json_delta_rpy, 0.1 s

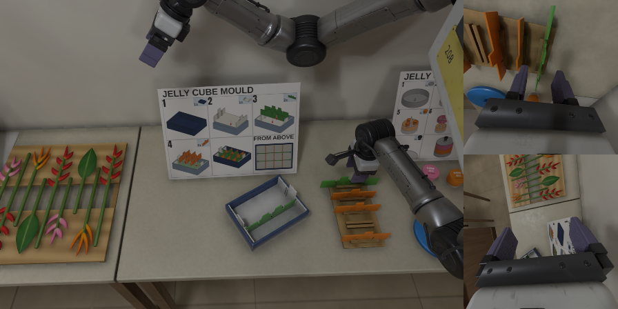R 672 -174 459, 57 24 -78, 17 -97 -17, 94. L 112 -139 98, 0 0 -100, 19 -98 0, 44. Base. Camera 383 464 960, 10 -58 -81, -99 -14 -2

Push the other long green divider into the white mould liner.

{"left": {"position": {"x": 1.5, "y": -0.3, "z": -11.0}, "grip": 0.21}}
